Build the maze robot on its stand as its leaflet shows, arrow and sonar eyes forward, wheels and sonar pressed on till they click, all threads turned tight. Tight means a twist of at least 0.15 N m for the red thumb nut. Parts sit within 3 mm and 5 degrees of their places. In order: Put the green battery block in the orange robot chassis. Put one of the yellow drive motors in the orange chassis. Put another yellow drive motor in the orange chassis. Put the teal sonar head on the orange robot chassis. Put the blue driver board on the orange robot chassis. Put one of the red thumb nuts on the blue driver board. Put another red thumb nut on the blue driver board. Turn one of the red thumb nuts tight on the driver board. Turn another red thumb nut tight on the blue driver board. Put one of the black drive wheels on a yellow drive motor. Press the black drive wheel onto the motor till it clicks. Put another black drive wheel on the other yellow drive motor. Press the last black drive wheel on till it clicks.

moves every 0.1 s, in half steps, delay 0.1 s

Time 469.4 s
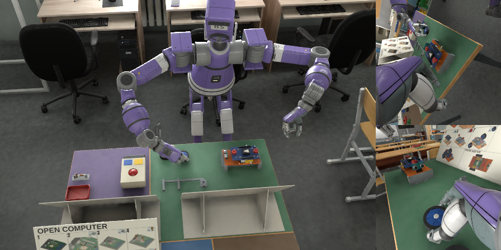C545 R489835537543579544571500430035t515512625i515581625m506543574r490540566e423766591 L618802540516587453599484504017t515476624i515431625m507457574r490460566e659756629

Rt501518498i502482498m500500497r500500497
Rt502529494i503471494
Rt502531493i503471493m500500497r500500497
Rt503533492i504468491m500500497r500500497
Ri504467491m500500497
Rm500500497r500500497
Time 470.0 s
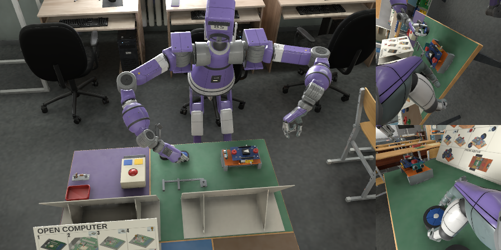C545 R489836537543579544571500430032t515514625i516579626m506544569r490540561e423766591 L618802540516587453599484504017t515476624i515431625m507457574r490460566e659756629

Rm500500497r500501497
hold
Rt503532492i502468492m500500497r500501498
Rt503531493i502469492m500500497r500501498
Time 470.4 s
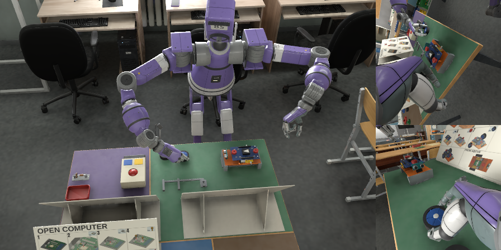C545 R489836537543579544571500430032t515514625i516579626m506544566r490541558e423766591 L618802540516587453599484504017t515476624i515431625m507457574r490460566e659756629

Rt503530493i502470493
Rt503529493i503471493m500501498r500501499
Rt502527494i503473494r500501499
Ri503474494
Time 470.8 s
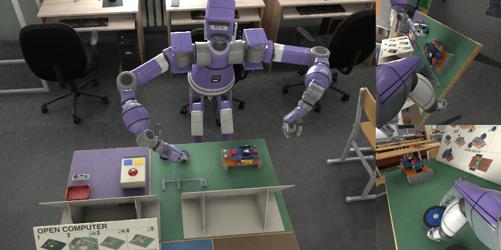C545 R489836537543579544571500430033t516514625i515579625m506544563r490542556e423766591 L618802540516587453599484504017t515476624i515431625m507457574r490460566e659756629

R500498500t502526495i503475495m500501500
R499488499
R496474496
R491460492497500500500
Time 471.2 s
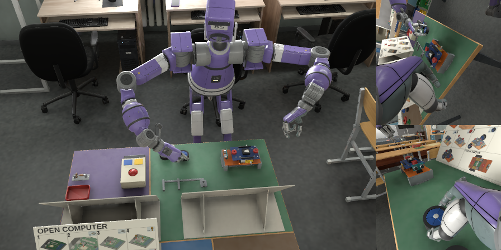C545 R489833536543579544571500430033t516514625i515579625m506545563r490543556e422765591 L618802540516587453599484504017t515476624i515431625m507457574r490460566e659756629

R493452490494500500500t502527494i503473494
R504438493486496500500t502529493i503471493
R521430501475492503500t502530493i503470493
R541422510459488504500t502532492i503468491e482466527
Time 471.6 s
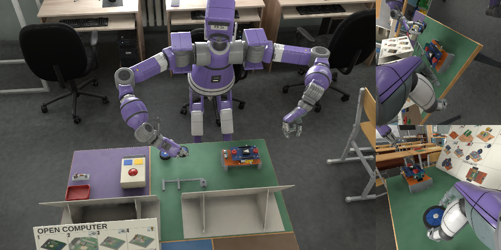C545 R490821535542583537573493432033t516514624i516579626m506545563r490543556e419761594 L618802540516587453599484504017t515476624i515431625m507457574r490460566e659756629

R559420520451484504500
R575434524446480506500
R583456527446480509500i503469492
R593476528446482511500t502531493i503470493
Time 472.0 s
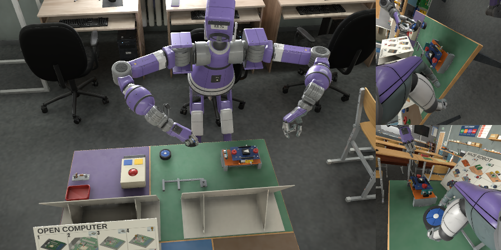C545 R504809538534594508581475448033t515514624i515579625m506545563r490543556e417756598 L618802540516587453599484504017t515476624i515431625m507457574r490460566e659756629

R599490531451482513500t502529494i503472494e523476463
R595496530455482511500t502528494i504473494e531474452
R585498528459482513500t501526495i503474495e530494453
R578502527462484513500t501525495i503475495e535528453
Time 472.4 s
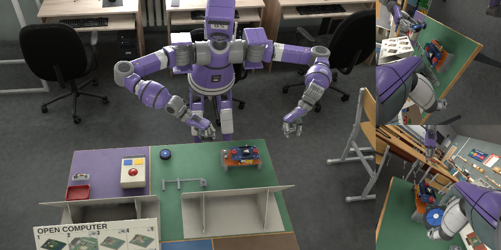C545 R523807543526595481590469468033t515514624i515579626m506545563r490543556e423752589 L618802540516587454599484504017t515476624i515431625m507457574r490460566e659756629

R588500525456484516500t501526495
R600502527452484520500
R609504529449484523500t502528494i503472493
R608506528449484523500t502529494i502471493
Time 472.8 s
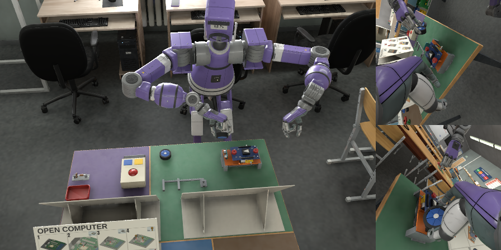C545 R542808548517587454596475488033t515514624i516579626m506545563r490543556e436761575 L618802540516587453599484504017t515476624i515431625m507457574r490460566e659756629

R603518529449484526500t503530493i503470492e629538422
R598532530451484527500t503531493i503469492e640536433
R582548522456488527500i503470493e627540454
R565560517463490523500e606544476
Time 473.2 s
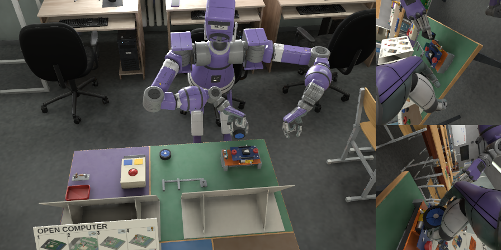C545 R562813552509570429600492505033t515514624i515579625m506545563r490543556e463769561 L619802540516587454599484504017t515476624i515431625m507457574r490460566e659756629

R542562508476494516500
R520556500489496509500t502529493i504471493
R506546494t501528494i504472494
R500536494
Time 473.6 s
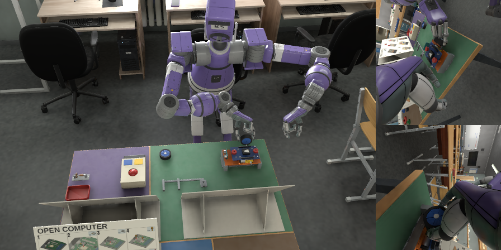C545 R568824553506562422600500508033t516514624i514579625m506545563r490543556e473777561 L618802540516587453599484504017t515476624i515431625m507457574r490460566e659756629

R499522496t501527494i504473494
R499508499500500500500
hold
Rt501529494i503472493
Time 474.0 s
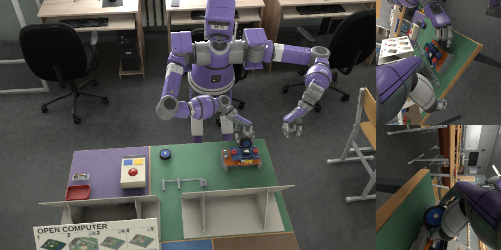C545 R568827552506562422600500508033t515514624i516579626m506545563r490543556e472779562 L618802540516587453599484504017t515476624i515431625m507457574r490460566e659756629

R500500500t502530494i503470493
hold
R500500497
R500498494
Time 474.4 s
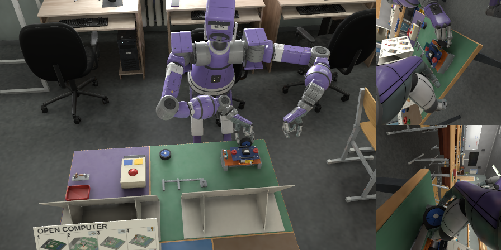C545 R568827552506562422600500508033t515514624i516579626m506545563r490543556e472779562 L618802540516587453599484504017t515476624i515431625m507457574r490460566e659756629

R500498492
R500500492t503531493i502470492
R500500492
R500500492
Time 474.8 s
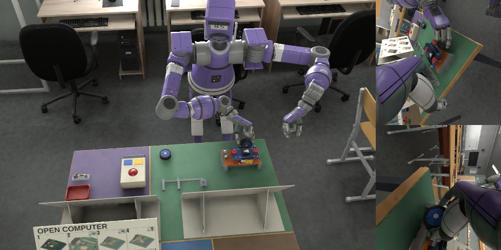C545 R568826551506562422600500508033t515514624i515579625m506545563r490543556e472778561 L618802540516587453599484504017t515476624i515431625m507457574r490460566e659756629

R500500492
R500500492
R501500493
Rt502530493i503471493
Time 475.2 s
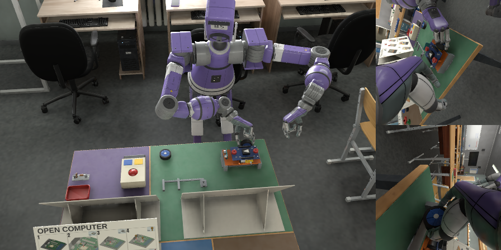C545 R568826549506562422600500508033t515514624i515579625m506545563r490543556e471778561 L618802540516587453599484504017t515476624i515431625m507457574r490460566e659756629

hold
hold
R500500497t501515498i502485498
Rt500499500i501500500
R500500497i500501500
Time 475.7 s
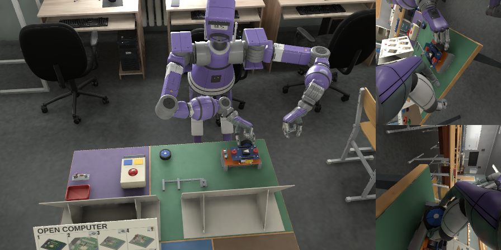C545 R568827548506562422600500508034t515513624i515579625m506545563r490543556e471778561 L618802540516587453599484504017t515476624i515431625m507457574r490460566e659756629

R500500497t500499500i500501500
R499500501t500499500i500502500e503494497
R499500507t500498500i500502500
R499500516t500495500i500505500m500499504r500499504
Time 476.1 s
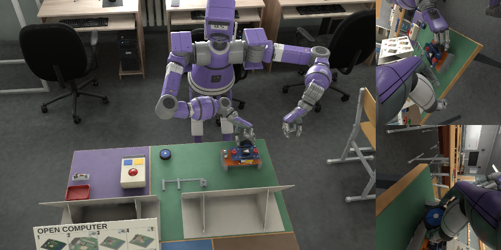C545 R568826549506562422600500508038t515511624i515582625m506545563r490543556e472777561 L618802540516587453599484504017t515476624i515431625m507457574r490460566e659756629

R499500521t500496500i500504500m500498507r500497506
R496500524t500498500i500502500m500498507r500498508
R490500521t500501500m500500506
R476500513m500500505r500500504
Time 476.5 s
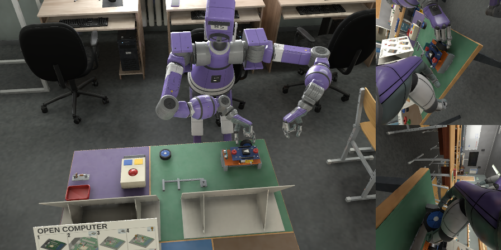C545 R567826553506562422600500508042t515507624i515586625m506543570r490540563e471779562 L618802540516587453599484504017t515476624i515431625m507457574r490460566e659756629

R463500506
R459500499
R462500493r500500501e460488509
R476500490e475486503
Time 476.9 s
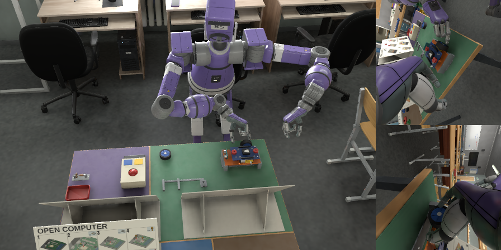C545 R560826554506562422600500508041t515508624i515586625m506543574r490540565e464778563 L618802540516587453599484504017t515476624i515431625m507457574r490460566e659756629

R490500487
R500502489
R501500487
R501500487
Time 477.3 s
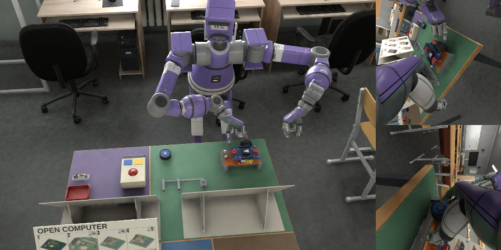C545 R558826552507562422600500509041t515508624i515585625m506543574r490540566e462776563 L618802540516587453599484504017t515476624i515431625m507457574r490460566e659756629

R500502483
R501504479i499500500
R500506475
R500506472
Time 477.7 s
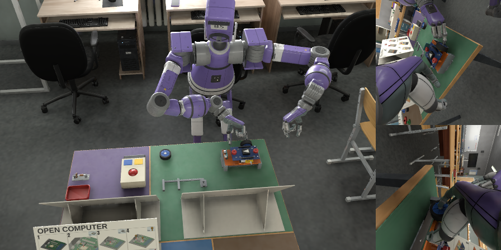C545 R558826551508562422599500511040t515508624i516584625m506543574r490540566e461776563 L618802540516587453599484504017t515476624i515431625m507457574r490460566e659756629

R499506470i498502500
hold
Ri497503501
hold
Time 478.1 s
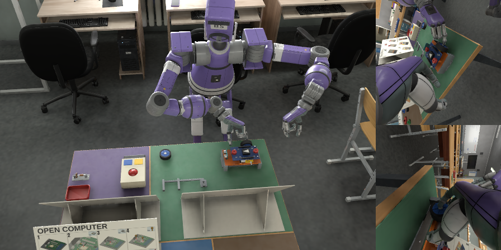C545 R559826551510563423599499512040t515508624i517584625m506543574r490540566e461775564 L618801540516587453599484504017t515476624i515431625m507457574r490460566e659756629

Ri496503501
Ri496503500
R497506483
R496502493i495503499
R499492504
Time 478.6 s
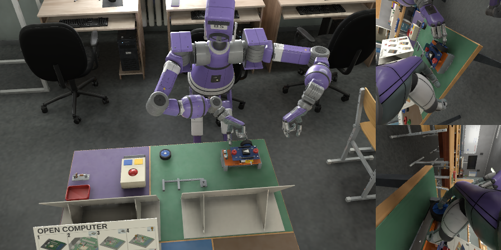C545 R558827551509562422599500511041t515508624i515586626m506543574r490540566e461776564 L618802540516587453599484504017t515476624i515431625m507457574r490460566e659756629

R499480513
R499464516
R496456513i501499500e503470492
R483456506507500501500i502498500
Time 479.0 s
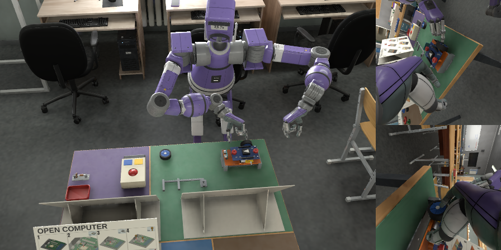C545 R558821553507562422600500509042t515508624i512587625m506543574r490540566e462773563 L618802540516587453599484504017t515476624i515431625m507457574r490460566e659756629

R463464503517500503500i503498500
R432474497528498503500
R408484493537496503500
R391492490537494503500e377422570
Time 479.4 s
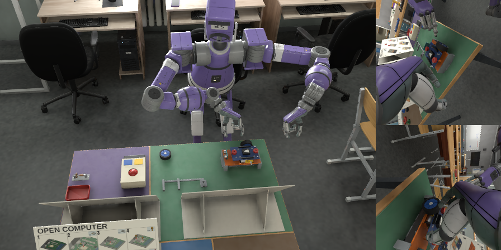C545 R548815554506572431599501510041t515508624i515585625m506543574r490540566e446761568 L619802540516587453599484504017t515476624i515431625m507457574r490460566e659756629

R381494489537492503500
R377496488530492501500
R380496488524494499500
R380498488516494499500e422472603
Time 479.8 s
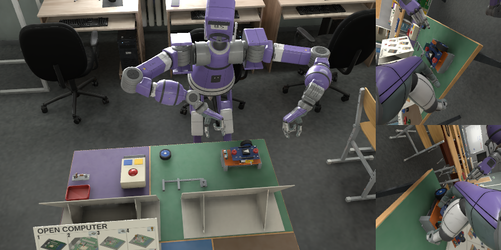C545 R524815553509586450599499515041t515508624i515585625m506543574r490540566e425747587 L618802540516587453599484504017t515476624i515431625m507457574r490460566e659756629

R383498488508494497500e430514610
R384502492501494499500e437546618
R380502493494494497500
R377508496486492497500
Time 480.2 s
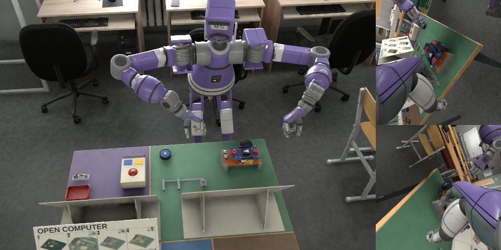C545 R500814551513588454598496519041t515508624i515585625m506543574r490540566e412753611 L618802540516587453599484504017t515476624i515431625m507457574r490460566e659756629

R380512496477494497500
R385528499470494499500
R397542499467496499500
R417548499469496497500
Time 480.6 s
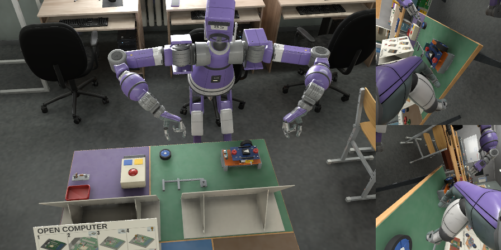C545 R477817550517578440597497524041t515508624i515585625m506543574r490540566e408760632 L618802540516587453599484504017t515476624i515431625m507457574r490460566e659756629

R435546497472498497500
R463530497480500500500
R486512500
hold
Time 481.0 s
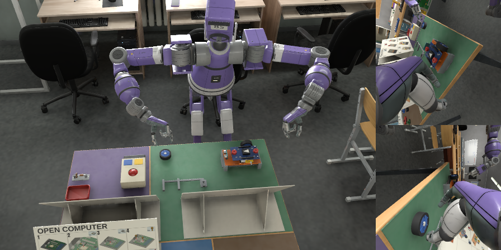C545 R465824549519567428597500526041t515508624i515585625m506543574r490540566e409763639 L618802540516587453599484504017t515476624i515431625m507457574r490460566e659756629

hold
R503510492500498500500t500498500i500503500
R504520484t500496500i500504500
R506528477e498486453
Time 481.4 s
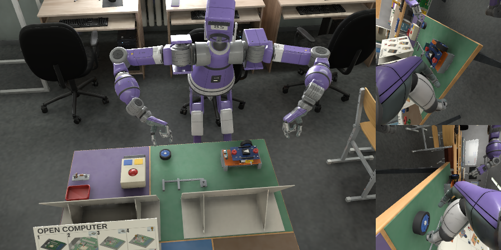C545 R466826548520567428597500526042t515508624i515586625m506543574r490540566e409762636 L618802540516587453599484504017t515476624i515431625m507457574r490460566e659756629

R507532476e500480446
R507534476
R506532477
R503526480
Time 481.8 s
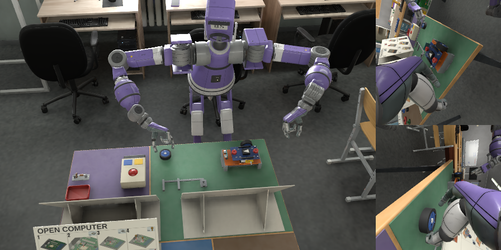C545 R467832544520567428596500526046t515505624i515589625m506543574r490540566e409759625 L618802540516587453599484504017t515476624i515431625m507457574r490460566e659756629

R503520486
R501510493
hold
R500500500
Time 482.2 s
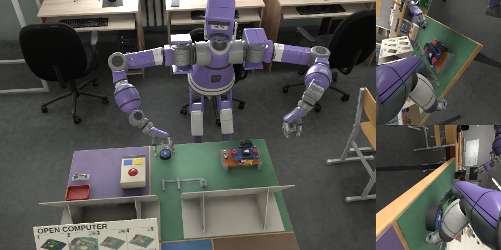C545 R467836541520567428596500526046t515505624i515589625m506543574r490540566e410758620 L618802540516587453599484504017t515476624i515431625m507457574r490460566e659756629

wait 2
Rt500502500i500496500
Rt500508500i500491500
R501498501t500512500i500488500
Rt500511500i500495500
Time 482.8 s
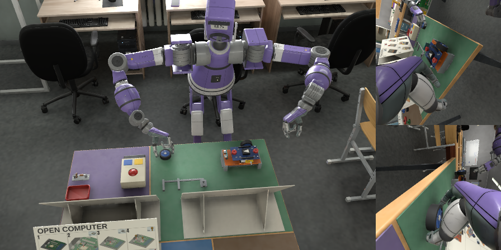C545 R467836541520567428596500526036t515511625i515581625m506543574r490540566e409758620 L618802540516587453599484504017t515476624i515431625m507457574r490460566e659756629

Rt500501500i500498500
Rt500511499i501486499m500500498r500500498
Rt502522496i503473495m500500497r500500497
Rt502530494i503469493m500500497
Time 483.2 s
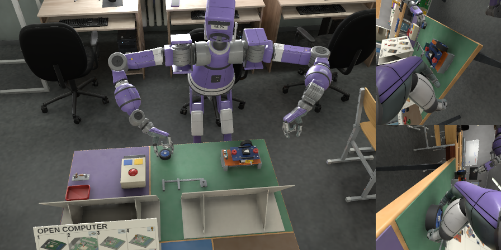C545 R468835541520567428596500526034t515512625i515579625m506543572r490540564e409758621 L618802540516587453599484504017t515476624i515431625m507457574r490460566e659756629

Rm500500497r500500497
Rt502533492i503467491m500500497r500500497
R500502500m500500497
Rm500500497r500501497
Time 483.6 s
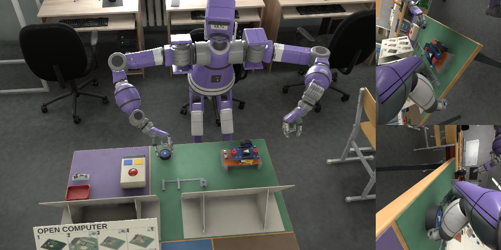C545 R468835541520567428596500526033t515513625i514578625m506543568r490540561e409758621 L618802540516587453599484504017t515476624i515431625m507457574r490460566e659756629

R500500500
Rt502531493i505469492m500500497r500501497
R500500500t501529494i505471493m500500497r500501497
Rt501527495i505473494
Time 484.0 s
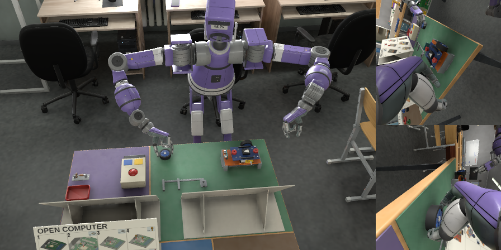C545 R468835541520567428596500526033t515513625i515579625m506543565r490542557e409758620 L618802540516587453599484504017t515476624i515431625m507457574r490460566e659756629

Rt501525495i504474494m500501498r500501499
Ri502474494r500501499
Rt501527495i502472494m500501499
R500500500t502530493i503469492
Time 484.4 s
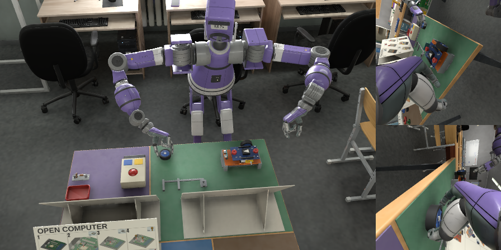C545 R468836541520567428596500526033t515513624i515579625m506544563r490543556e409758620 L618802540516587453599484504017t515476624i515431625m507457574r490460566e659756629

R501488501
R499476504
R497466508t502531493
R496462513
